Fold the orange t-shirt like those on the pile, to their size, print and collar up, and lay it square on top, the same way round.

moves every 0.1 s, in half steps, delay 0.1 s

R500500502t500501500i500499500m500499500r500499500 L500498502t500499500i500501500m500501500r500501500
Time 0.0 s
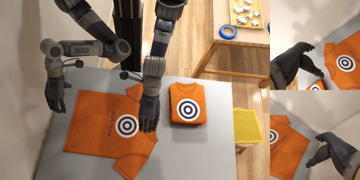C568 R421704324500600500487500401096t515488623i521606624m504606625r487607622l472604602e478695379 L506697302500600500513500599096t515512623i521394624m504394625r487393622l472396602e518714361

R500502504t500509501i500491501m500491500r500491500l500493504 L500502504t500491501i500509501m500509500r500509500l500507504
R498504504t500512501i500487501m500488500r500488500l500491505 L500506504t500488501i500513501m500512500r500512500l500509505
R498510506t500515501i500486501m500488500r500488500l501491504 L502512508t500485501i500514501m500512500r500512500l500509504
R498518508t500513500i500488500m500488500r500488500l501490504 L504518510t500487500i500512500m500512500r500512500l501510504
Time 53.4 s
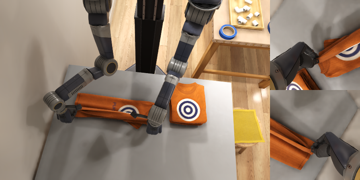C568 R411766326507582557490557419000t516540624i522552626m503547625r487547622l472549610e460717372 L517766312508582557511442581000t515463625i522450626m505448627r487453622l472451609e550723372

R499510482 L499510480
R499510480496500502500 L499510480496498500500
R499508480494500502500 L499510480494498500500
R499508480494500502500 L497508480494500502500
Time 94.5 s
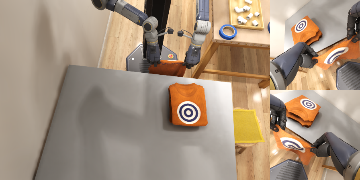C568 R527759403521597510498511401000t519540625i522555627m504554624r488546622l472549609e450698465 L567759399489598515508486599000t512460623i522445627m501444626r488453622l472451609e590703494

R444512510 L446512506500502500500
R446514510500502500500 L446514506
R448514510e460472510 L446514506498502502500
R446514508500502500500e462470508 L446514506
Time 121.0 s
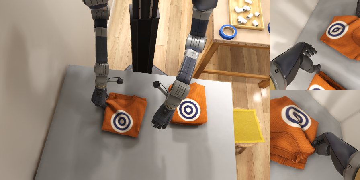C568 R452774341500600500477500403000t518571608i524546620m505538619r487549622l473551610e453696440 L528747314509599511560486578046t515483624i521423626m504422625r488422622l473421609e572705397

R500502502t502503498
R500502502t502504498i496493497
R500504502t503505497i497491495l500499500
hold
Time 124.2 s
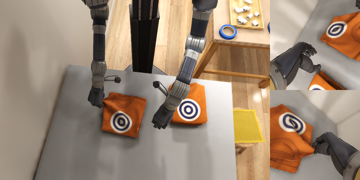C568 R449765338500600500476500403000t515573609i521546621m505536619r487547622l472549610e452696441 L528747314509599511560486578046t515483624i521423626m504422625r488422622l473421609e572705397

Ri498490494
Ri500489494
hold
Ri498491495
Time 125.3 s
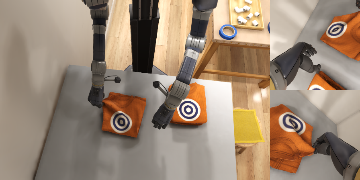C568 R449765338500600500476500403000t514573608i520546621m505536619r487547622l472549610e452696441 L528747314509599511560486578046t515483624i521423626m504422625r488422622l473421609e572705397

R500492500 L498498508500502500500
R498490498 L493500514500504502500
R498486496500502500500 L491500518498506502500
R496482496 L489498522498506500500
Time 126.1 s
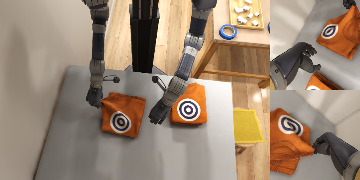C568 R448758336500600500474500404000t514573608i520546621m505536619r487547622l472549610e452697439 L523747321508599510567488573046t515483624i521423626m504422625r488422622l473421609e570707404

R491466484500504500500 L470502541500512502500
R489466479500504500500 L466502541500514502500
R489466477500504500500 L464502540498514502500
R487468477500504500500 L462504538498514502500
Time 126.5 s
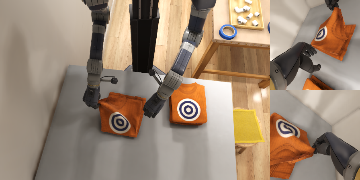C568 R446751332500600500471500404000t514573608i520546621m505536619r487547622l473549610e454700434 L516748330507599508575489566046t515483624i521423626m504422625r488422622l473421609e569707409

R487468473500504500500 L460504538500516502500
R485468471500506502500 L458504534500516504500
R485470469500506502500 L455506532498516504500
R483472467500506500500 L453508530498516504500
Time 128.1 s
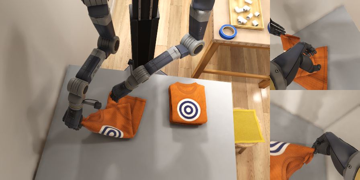C568 R429739301500600501457501410000t514573608i520546621m505536619r487547622l472549610e464707395 L475761351502600501597498524046t515483624i521423626m504422625r488422622l473421609e566705393

R485510479 L474522509500510502500
R487508481500504502500 L480520507498510502500
R491508486 L484518505498508502500
R494506490 L488512505500506502500
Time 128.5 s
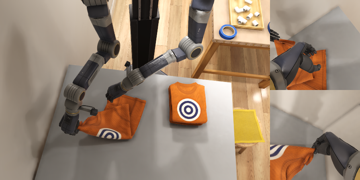C568 R425741296500600500454500411000t514573608i520546621m505536619r487547622l472549610e465706390 L469766352501600500599499516046t515483624i521423626m504422625r488422622l473421609e563703387

R494504492 L492508506500504502500
R496502496498502500500 L494506504
L498504502500502502500
hold
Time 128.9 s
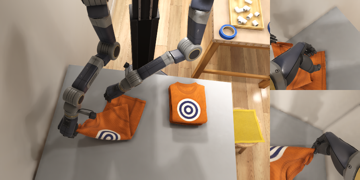C568 R424743294500600500454500411000t514573608i520546621m505536619r487547622l472549610e465706388 L467768353500600500599500514046t515483624i521423626m504422625r488422622l473421609e562703386

R502498502
hold
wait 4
R502496502
hold
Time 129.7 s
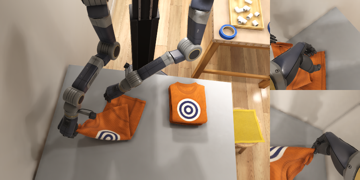C568 R424743294500600500454500411000t514573608i520546621m505536619r487547622l472549610e465706388 L467768353499600500599500513046t515483624i521423626m504422625r488422622l473421609e562703386

hold
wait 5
L500504504498502500500
L500512504498504500500
L498518504500508500500
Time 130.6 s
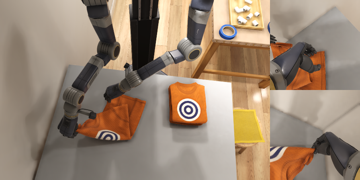C568 R424743294500600500454500411000t514573608i520546621m505536619r487547622l472549610e465706388 L467770353500600500599500512046t515483624i521423626m504422625r488422622l473421609e562703386

L498520506502510500500
L498518504500508500500
L500512504498506500500
L502506504500504500500
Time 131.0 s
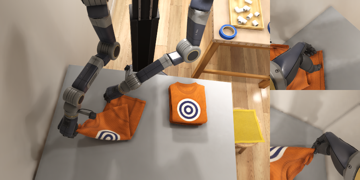C568 R424743294500600500454500411000t514573608i520546621m505536619r487547622l472549610e465706388 L466774353500600500600500505046t515484624i521423626m504423625r488422622l473421609e560702383

hold
L502504504
hold
hold
Lt500499500
R502498502
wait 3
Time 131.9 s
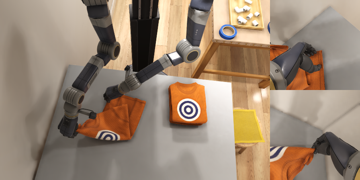C568 R424743294500600500454500411000t514573608i520546621m505536619r487547622l472549610e465706388 L466774353500600500600500505047t515484624i521423626m504423625r488422622l473421609e560702383

hold
hold
L502506502t500498500
hold
L504504502
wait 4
Lt499498500
Lm501499501
hold
hold
L502504504t500494500i500506500m500505500r500505500l500504500
Lt500495500
Lt500495500i500506500m499505500r500505500
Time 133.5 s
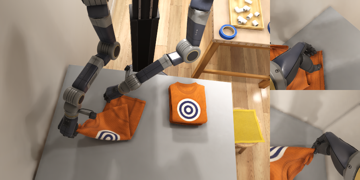C568 R424743294500600500454500411000t514573608i520546621m505536619r487547622l472549610e465706388 L466774353500600500600500505040t515481625i521427626m505426625r488426622l473424609e560701383

Lt500495500i500506500m499505500r500505500l500504500
Li500506500m500505500r500505500l500504500
L504504502t501495500i500506500m500505500r500505500l500504500
Lt501494500i500507500m500505500r500505500l500504500
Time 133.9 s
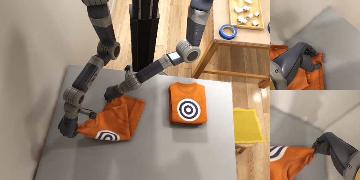C568 R424743294500600500454500411000t514573608i520546621m505536619r487547622l472549610e465706388 L466774354500600500600500505031t514479625i521434626m504432625r488432622l472428610e560701383

Lt501494500i500507500m500505500r500505500l500505500
Lt500493499i500507499m500505500r500505500l500505500
Lt500493499i500507499m500505500r500505500l500506500
Lt500493500i500506500m500505500r500505500l500506500
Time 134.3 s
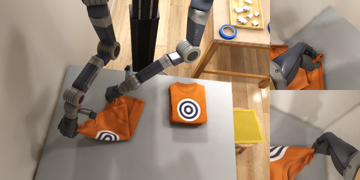C568 R424743294500600500454500411000t514573608i520546621m505536619r487547622l472549610e465706388 L466774353500600500600500505019t515474624i521442625m504438625r488438622l472434610e560701383

Li500505500m500505500r500505500l500506500
Lt501494500i500506500m500505500r500505500l500506500
Lt501492499i500507499m500505500r500505500l500506500
Lt501491499i500507499m500505500r500505500l500506500
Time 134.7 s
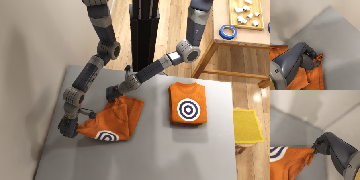C568 R424743294500600500454500411000t514573608i520546621m505536619r487547622l472549610e465706388 L466774353500600500600500505010t514470625i521448626m504444625r488444622l472442610e560701383

Lt501497499i500506498m500505500r500505500l500506500
Lm500506500r500505500l500506500
Li500501499m500506499r500506500l501505499
Lm500506499
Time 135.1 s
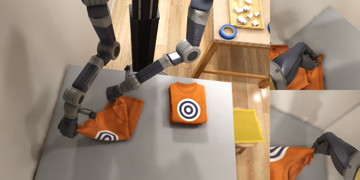C568 R424743294500600500454500411000t514573608i520546621m505536619r487547622l472549610e465706388 L466774353500600500600500505005t514471625i521453625m504449626r487451622l472450610e560701383

Lt502481495i499508497m501504498
L504506504t504464486i498517492m501507495
Lt507452474i497524486m501511492
L504506502m501511493
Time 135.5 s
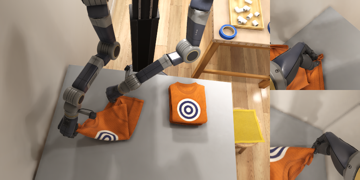C568 R424743294500600500454500411000t514573608i520546621m505536619r487547622l473549610e465706388 L466774353500600500600500505002t514468625i521452625m505451624r487453622l473451609e560701383

hold
hold
Lt507455475m502512494
hold
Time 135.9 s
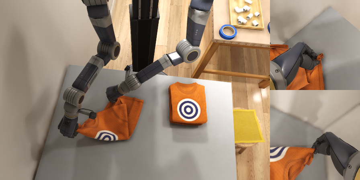C568 R424743294500600500454500411000t514573608i520546621m505536619r487547622l472549610e465706388 L466774353500600500600500505001t515467624i521451625m502451624r487453622l473451609e560701383

Lt507454475
hold
Lt507454474
Lm503512493
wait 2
Lm501513493
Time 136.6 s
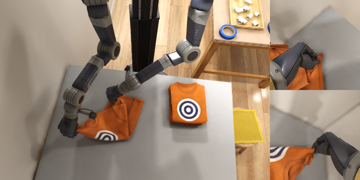C568 R424743294500600500454500411000t514573608i520546621m505536619r487547622l473549610e465706388 L466774353500600500600500505001t515467624i521450625m505451625r487453622l473451609e560701383

Lm500513493
hold
hold
hold
hold
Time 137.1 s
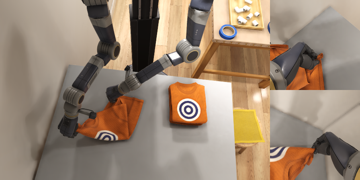C568 R424743294500600500454500411000t514573608i520546621m505536619r487547622l472549610e465706388 L466774353500600500600500505001t515467624i521450625m503451625r487453622l473451609e560701383

hold
L504504504
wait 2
L502502504
R502498504 L504500504
R500496508 L504494504
R500494510 L506486504
R499494514 L506480502500498500500
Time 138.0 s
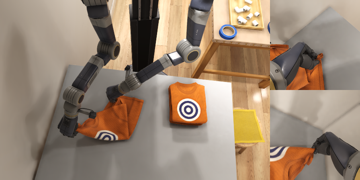C568 R424742295500600500454500411000t514573608i520546621m505536619r487547622l473549610e465706389 L466772354500600500600500505001t515466624i521450626m503451625r487453622l473451609e561702384

R501494516500498500500 L508474502
R501492518 L510470502500498500500
R499492522 L512468503
R499490524500498500500 L518466501500498500500
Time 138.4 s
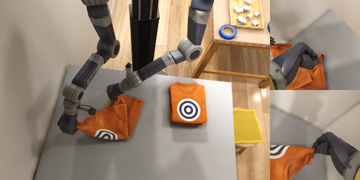C568 R424741299500600500454500411000t514573608i520546621m505536619r487547622l472549610e464706393 L468766354500600500600500506001t515466624i521450626m503451625r487453622l473451609e563703386

R501490526 L522462501500498500500
R501492530 L528460501500498500500
R501492532 L534460500500498500500
R500492534500498500500 L540460498500496500500
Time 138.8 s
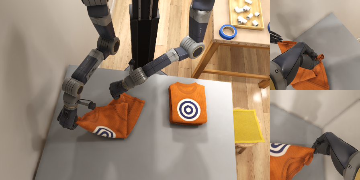C568 R424739305500600500455500411000t514573608i520546621m505536619r487547622l473549610e464707398 L474758353499600500600501508001t515466624i521450626m503451625r487453622l473451609e567705392

R501494532 L544460498
R503496532500498500500 L546464498500498498500
R505498532 L548468498500498498500
R504498534502498500500 L548474496500498498500
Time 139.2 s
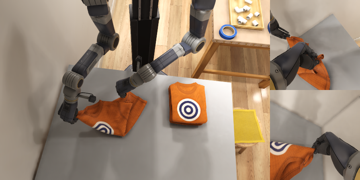C568 R424739311500600500457500410000t514573608i520546621m505536619r487547622l473549610e463707405 L484749352500600500599500510001t515466624i521450626m503451625r487453622l473451609e570706401

R502498534 L548478496500496500500
R503498532500498500500 L548482496
R505498532 L548484496500498498500
R504500534500498500500 L548486496500498498500
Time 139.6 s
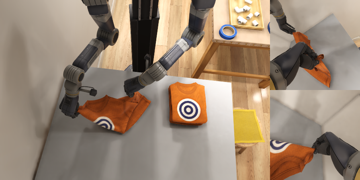C568 R425738319500600500458500409000t514573608i520546621m505536619r487547622l473549610e462706413 L495745351500600500599500512001t515466624i521450626m503451625r487453622l473451609e569707410

R504500534 L550488496500498500500
R505498532500498500500 L552488494500496500500
R505498532 L552488494
R505500532500498500500 L552490494500498498500
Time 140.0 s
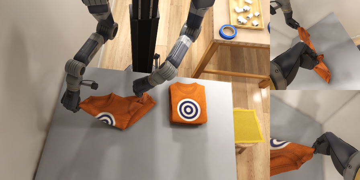C568 R425738326500600500459500409000t514573608i520546621m505536619r487547622l472549610e461705421 L506743350499600500599501514001t515466624i521450626m503451625r487453622l473451609e567707417

R505500532 L552490492500498498500
R505500530500498500500 L550492494500498500500
R507502528e491488534 L548494494500498500500
R507502526500498500500 L544496494500496498500
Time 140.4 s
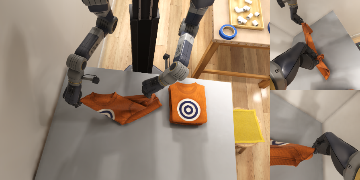C568 R427739332500600500460500408000t514573608i520546621m505536619r487547622l473549610e460702429 L517741348499600500599501516001t515466624i521450626m503451625r487452622l473451609e565706420

R505502522 L538496496
R503502520500498500500 L534498498
R503500516 L530498497
R501500514 L524498497500498498500r502508496
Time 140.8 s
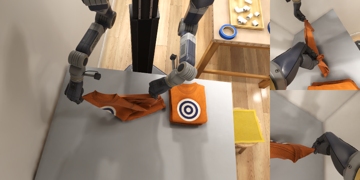C568 R428740336500600500462500408000t514573608i520546621m505536619r487547622l473549610e459700434 L525740347500600500599500517001t514466624i521450625m503450626r487450623l473451609e564706420

R499500512 L520498497
R500500508 L514500499500498500500
R498500506 L508500498
L506500500
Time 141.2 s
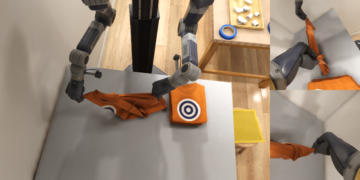C568 R428740338500600500462500408000t514573608i520546621m505536619r487547622l472549610e459699436 L527740346500600500598500518001t514466624i521450626m503449626r488457620l473451609e564706420

hold
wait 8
L498500500
L494500500
L494498500
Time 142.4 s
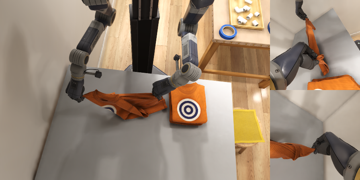C568 R428740338500600500462500408000t514573608i520546621m505536619r487547622l473549610e459699436 L527740346500600500598500518001t514466624i521450626m503449626r488457620l473451609e564706420

L494498502
L496500502
hold
hold
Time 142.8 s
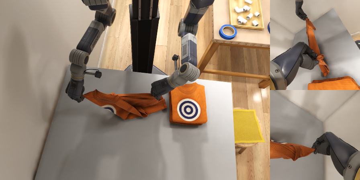C568 R428740338500600500462500408000t514573608i520546621m505536619r487547622l473549610e459699436 L526740346500600500598500518001t514466624i521450626m503450626r489457620l473451609e564706420

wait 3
B495501498
B484502493
B471505486
B460507481
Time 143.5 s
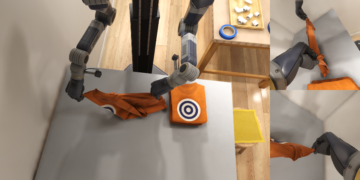C568 R427740342500600501460501408000t514573608i520546621m505536619r487547622l473549610e460699444 L525741349500600501599500516001t514466624i521450626m503450626r489457620l473451609e564706426

B451508477
B444509474
B441511472
B440511471
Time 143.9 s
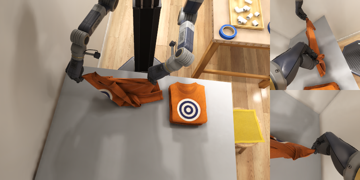C568 R424740374500600500453500411000t514573608i520546621m505536619r487547622l472549610e464699473 L521740373500600500600500509001t514466624i521450626m503450626r489457620l473451609e567706446

B443510472
L502500498 B448509475
B455508479
R498500496 B464506483
